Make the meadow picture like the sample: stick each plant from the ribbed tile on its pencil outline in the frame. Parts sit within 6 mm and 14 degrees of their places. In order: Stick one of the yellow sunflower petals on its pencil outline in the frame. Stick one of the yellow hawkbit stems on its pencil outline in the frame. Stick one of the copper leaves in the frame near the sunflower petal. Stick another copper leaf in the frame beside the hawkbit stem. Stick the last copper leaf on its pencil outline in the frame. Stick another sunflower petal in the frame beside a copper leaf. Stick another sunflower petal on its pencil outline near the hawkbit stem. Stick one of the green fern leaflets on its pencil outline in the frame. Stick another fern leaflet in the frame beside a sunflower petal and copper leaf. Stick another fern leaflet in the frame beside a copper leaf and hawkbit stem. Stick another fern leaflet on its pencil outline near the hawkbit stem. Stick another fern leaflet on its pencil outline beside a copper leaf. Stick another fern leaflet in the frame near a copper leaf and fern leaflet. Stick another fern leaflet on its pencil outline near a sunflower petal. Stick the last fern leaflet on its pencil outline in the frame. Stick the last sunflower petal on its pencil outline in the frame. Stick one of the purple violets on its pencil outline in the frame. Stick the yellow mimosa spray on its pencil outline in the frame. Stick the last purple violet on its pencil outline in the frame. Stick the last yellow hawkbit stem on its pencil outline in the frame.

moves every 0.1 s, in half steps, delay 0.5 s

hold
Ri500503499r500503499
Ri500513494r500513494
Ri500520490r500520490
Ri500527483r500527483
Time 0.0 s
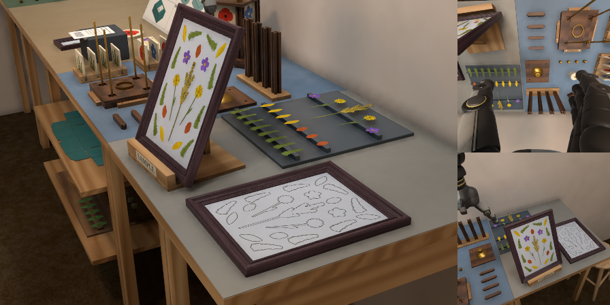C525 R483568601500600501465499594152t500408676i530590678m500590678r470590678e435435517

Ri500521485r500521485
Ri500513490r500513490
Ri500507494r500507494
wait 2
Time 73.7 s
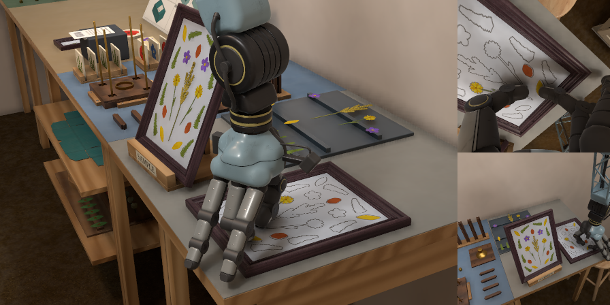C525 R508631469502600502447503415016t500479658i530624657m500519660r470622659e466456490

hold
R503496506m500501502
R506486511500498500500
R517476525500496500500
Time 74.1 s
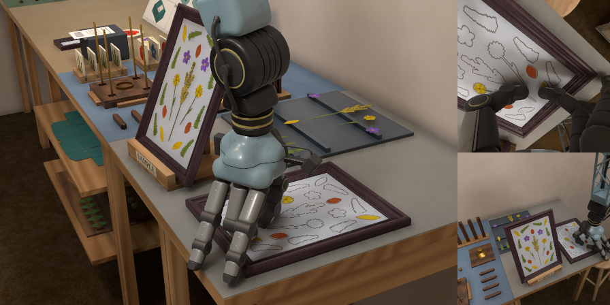C525 R508631469502600503446504416015t500479658i530624657m500518659r470622659e467456489

R528472544500494500500
R539474568500488500500m500500499
R544476585498484500500
R543478592498482500500
R540482596498480500500
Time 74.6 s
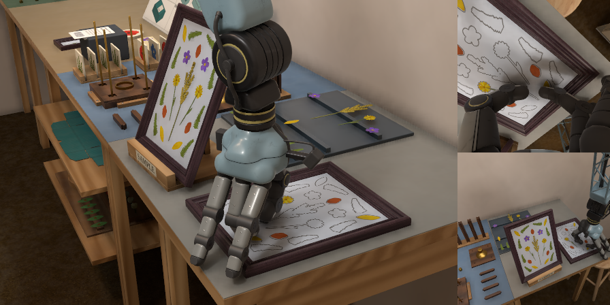C525 R510629472502600504447504415017t500479658i530624657m500519661r470622659e465455492

R536486597500478500500
R532488600500476500500
R529490601498476500500
R523492604498476500500
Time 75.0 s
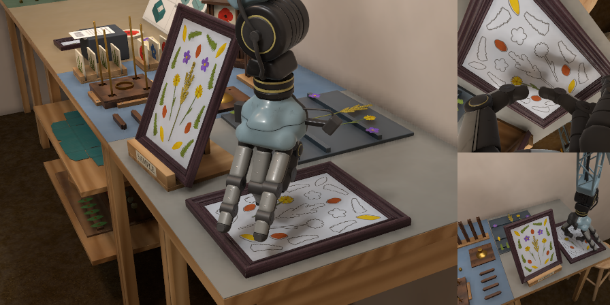C525 R519623489501600503457503410016t500479658i530624657m500519660r470622659e461455507

R519494602500474500500
R516492601500474500500
R510492602500474500500
R505496607500474498500
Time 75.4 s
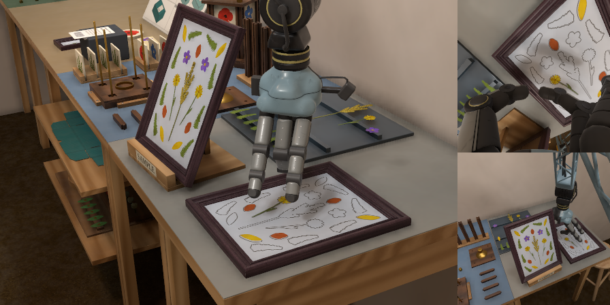C525 R526620511500600502473502404016t500479658i530624657m500519660r470622659e458458520

R501498606500476498500
R499498604500476500500
R493498605500476500500
R488502604500478500500
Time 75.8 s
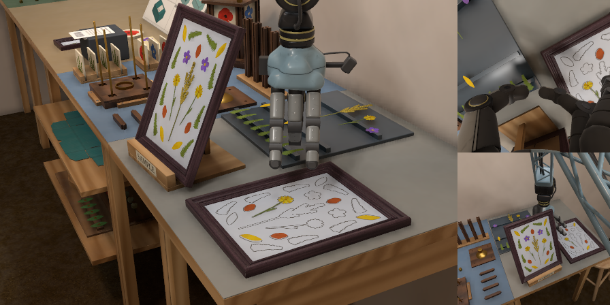C525 R529619533500600501493501400016t500479658i530624657m500519660r470622659e454462531

R483504605500478500500
R480504603500480500500
R477508598500482498500
R474514590500484498500
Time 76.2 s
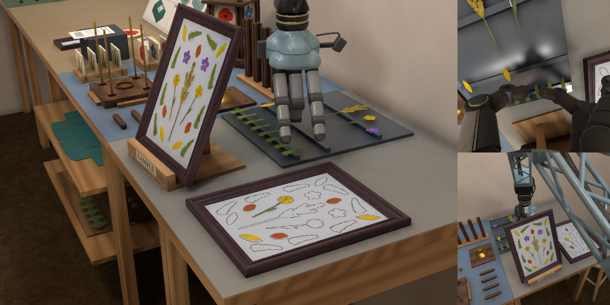C525 R528618556500600500511500401016t500479658i530624657m500519660r470622659e450466542

R475518572500490500500
R479520551500494500500
R489518528
R494512511502500500500
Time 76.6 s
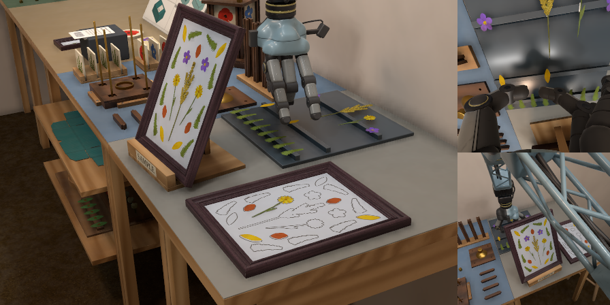C525 R524620579500600499526500404016t500479658i530624657m500519660r470622659e445470552

R498508502
hold
hold
hold
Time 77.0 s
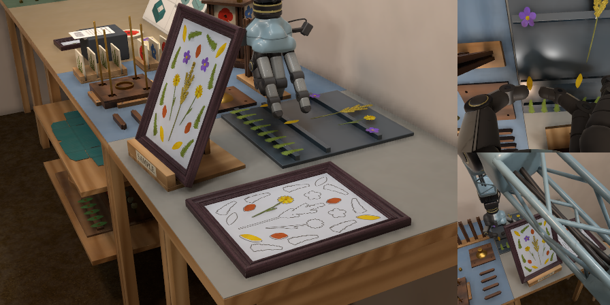C525 R519624591500600499532499405016t500479658i530624657m500519660r470622659e442475558

R500510498
R500520500
R500520500
R502512500
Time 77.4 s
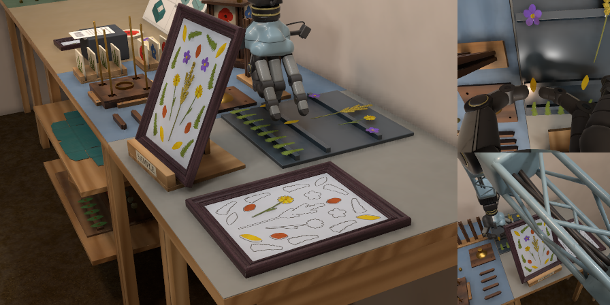C525 R519625591500600500531500405016t500479658i530624657m500519660r470622659e442476558

hold
hold
R500504498
hold
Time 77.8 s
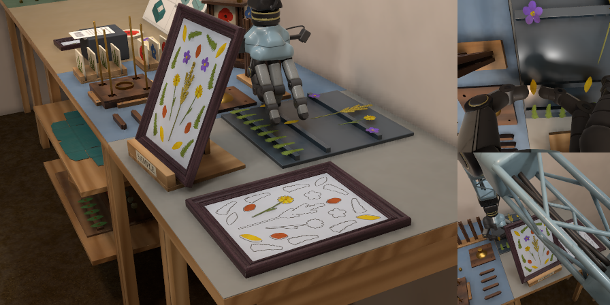C525 R519628591500600500531500405016t500479658i530624657m500519660r470622659e443478558

Rt500500501m500500501
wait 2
Rt500503500m500497500r500502498
Rt500505500m500495500
hold
Rm500495500
R500504500t500500501m500496501
Rt500498501m500496501
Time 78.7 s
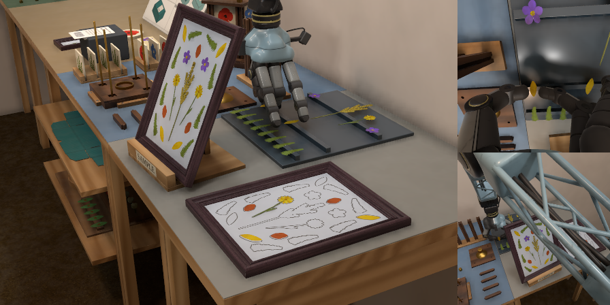C525 R519628591500600500531500405015t500480658i530624657m500518660r470622659e444478558

R500504500502500500500t500499500i500499501m500499499
R498506500i500498502m500500499r500501499
Ri500497503
R498502500i500496503r500500499
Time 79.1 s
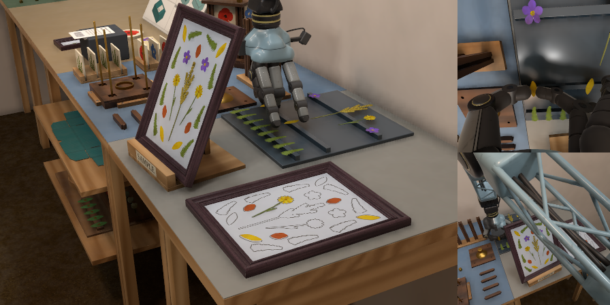C525 R519628591500600500531500405006t500483657i530624657m500513660r470621660e444478558

R500500500i500495504r500501499
hold
R500496500i500498502
R500492500m500499500r500503497
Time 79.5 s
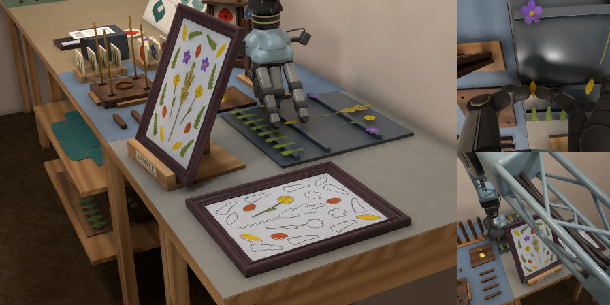C525 R519628591500600501531501405006t500483657i530623658m500512659r470620661e444478558

R502488498
R503484493t500501500
R511480482500498500500t500503501i500507494m500498501r500508493
R511486482t500505501m500496501
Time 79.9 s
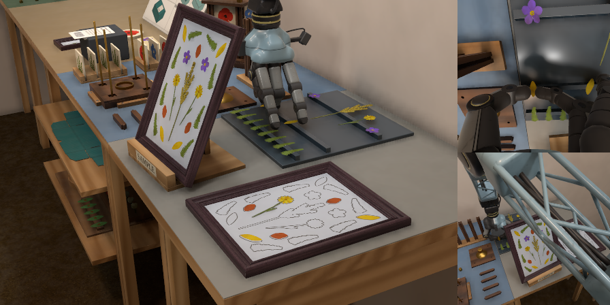C525 R519628591500600501531501405006t500483657i530618662m500512659r470618663e444477558

Rm500496501
Rt500505500m500497500
Rt500501500m500502500r500505496
R498498502t500496500m500506500
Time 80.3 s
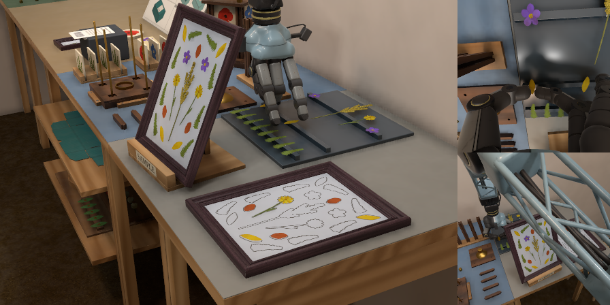C525 R520625589500600501532501405004t500484657i530619661m500511659r470617664e444475556

R497498507t500492500m500509500r500503497
R494500509m500508500
R493500507498502500500
R495500507
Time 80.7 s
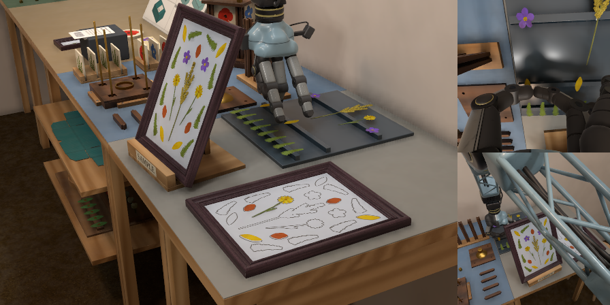C525 R521624588500600501532501405000t500488658i530624657m500509661r470622660e444475556

R495500507
R497500505
R498498502
hold
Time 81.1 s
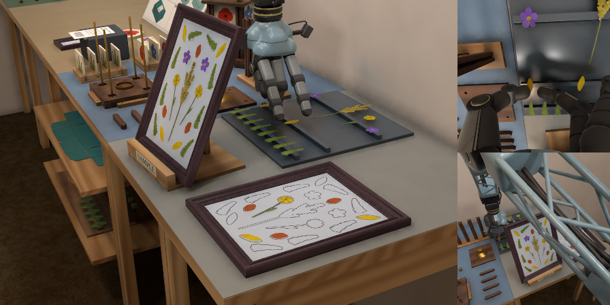C525 R520624590500600500532500405014t500481658i530625657m500518660r470625657e443475557

hold
R498512500500502500500
R498524500
R498524500500502500500
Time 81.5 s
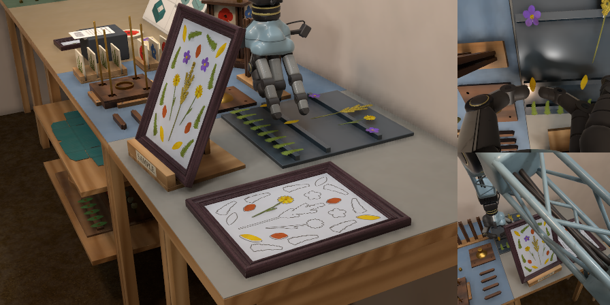C525 R519624591500600500531500405015t500480658i530625657m500519660r470625657e442475557

R500516500
hold
Rt500499500
hold
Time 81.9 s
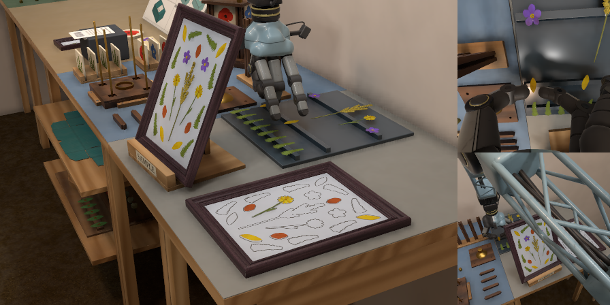C525 R519627591500600500531500405015t500480658i530625657m500519660r470625657e443477558

Rt500498500
Rt500501500m500499500
Rt500504501m500495501
hold
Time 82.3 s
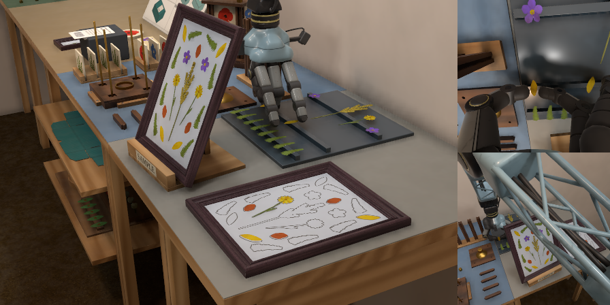C525 R519628591500600500530500405015t500480657i530625657m500518660r470625657e443478558

Rt500504501m500495501
Rt500504500m500495500
Rm500495500
Rt500499500i500499501m500498499r500499501
Rt500499499i500496503r500496503
Ri500495504r500495504
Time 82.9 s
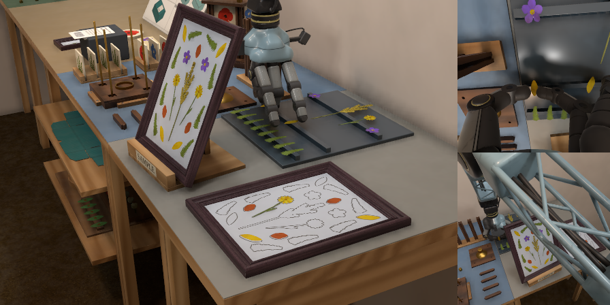C525 R519628591500600500530500405007t500483658i530625657m500513660r470625657e443478558

Ri500495504r500495504
R500502500
R500500500
R500498500
R500494500t500501500i500499501r500499501
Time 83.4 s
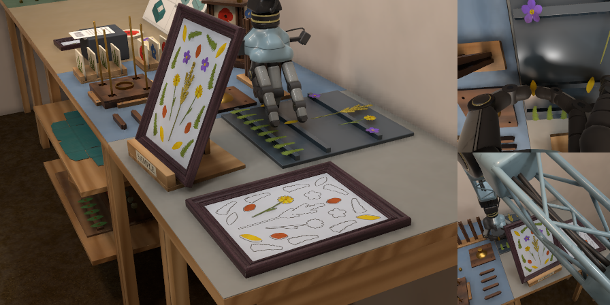C525 R519628591500600500530500405006t500483657i530621660m500512660r470621660e443478558

R500490498
R503486493i500499501r500499501
R508482488
R517478472500498500500
R526476453500494500500
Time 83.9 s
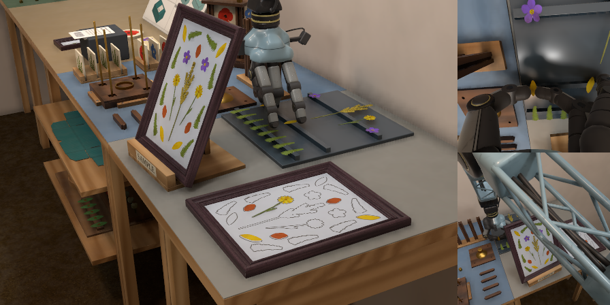C525 R519628591500600500530500405006t500483657i530618662m500512660r470618662e443478558

R532478429500488500500
R537482412500484502500
R535484404500480502500
R528488399500480500500
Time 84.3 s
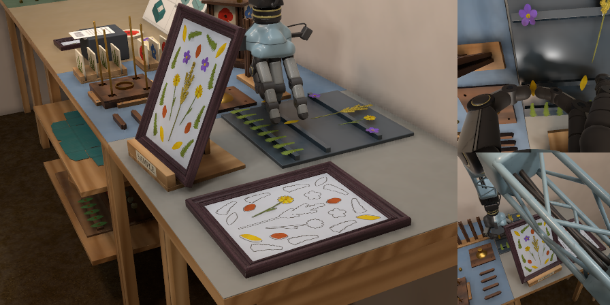C525 R521624588500600500531500405006t500483657i530618663m500512660r470618663e444475556

R520488401500478500500
R514490398500476500500
R508494397500476500500
R501496396498476500500
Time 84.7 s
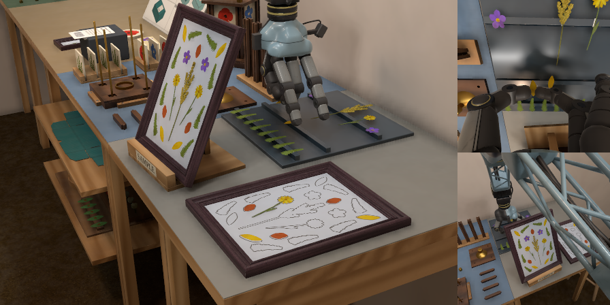C525 R529620570500600500541500409006t500483657i530617663m500512660r470618663e450470545

R493496398498474500500
R488496399500474500500
R479498398500474500500
R471498399500474500500
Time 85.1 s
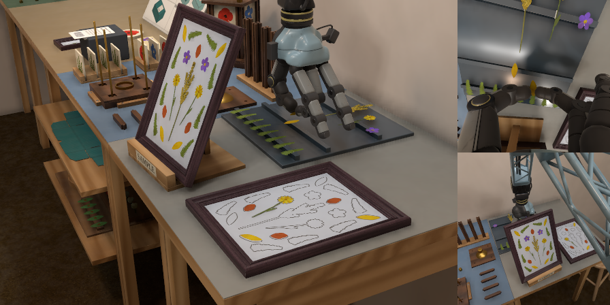C525 R532618548501600500557500418006t500483657i530617663m500512660r470618663e456463531

R466500403498476500500
R460502406498476500500
R453504409500476500500
R447506412500476500500
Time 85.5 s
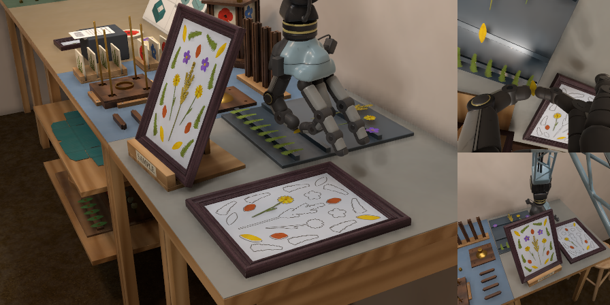C525 R530617526501600500572499431006t500483657i530617663m500512660r470618663e459457517

R442508415500478502500
R437512420500480502500
R434516427500482500500
R434518437500486500500
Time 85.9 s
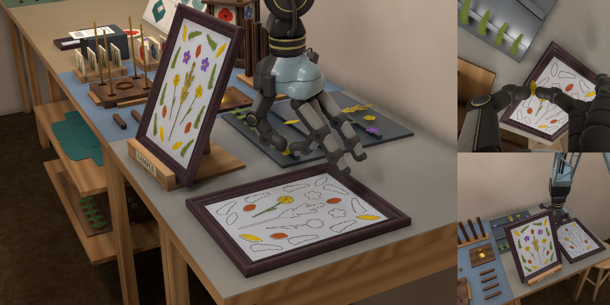C525 R521618505502600499584498446006t500483657i530617663m500512660r470618663e459451502

R444524451498490500500
R461526466498494500500
R479522484500498502500
R491516494
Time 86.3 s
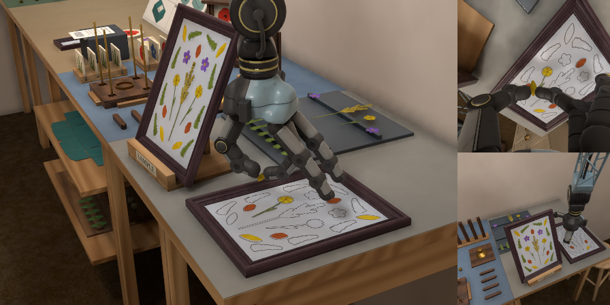C525 R508621487502600500592498460006t500483657i530617663m500512660r470618663e458446488

hold
R500502502
hold
hold
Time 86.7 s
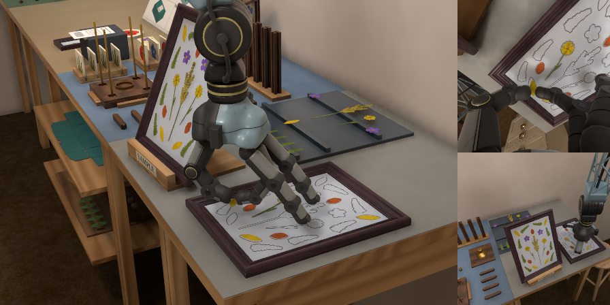C525 R499626480502600500594498465006t500483657i530617663m500512660r470617663e460447481

R500508498500498500500
R499516496
R499518496
R500512498
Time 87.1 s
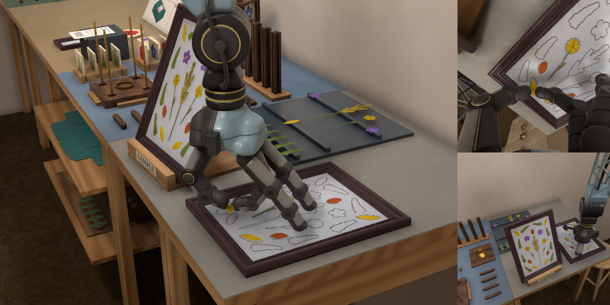C525 R499627479502600500593498465006t500483657i530617663m500512660r470618663e461448481

R500506500
hold
hold
hold
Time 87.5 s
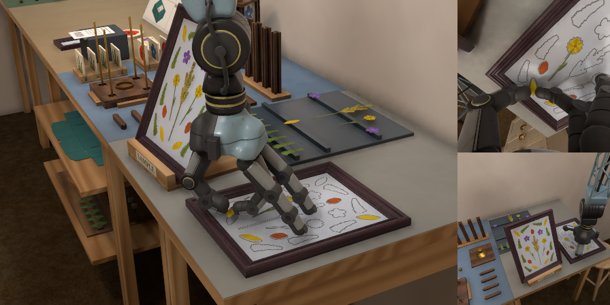C525 R499629479501600500594499465006t500483657i530617663m500512660r470618663e462450480

Rm500499500
R500502500t500501500m500499500
R500500500t500499500m500501500
R500496498
R508498497t500498500m500502500
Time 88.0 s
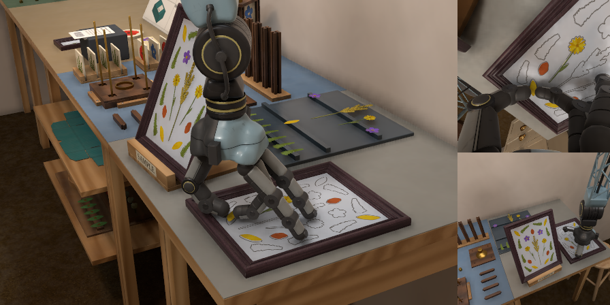C525 R499630479501600500594498465006t500483657i530617663m500512660r470618663e463451480

R517502495500500498500t500496500i500503497m500506500r500503497
R521504492t500497500i500505496r500505496
R519502492i500506496r500506495
R511504496i500504497
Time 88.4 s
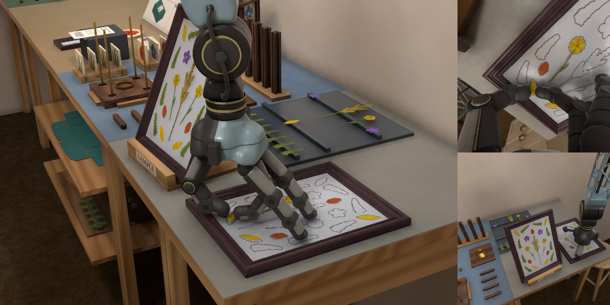C525 R499630479502600500594498465007t500483658i530617663m500513660r470618663e463451480

R504510499
Ri500501499r500501499
Ri500504497r500501499
Rt500499501
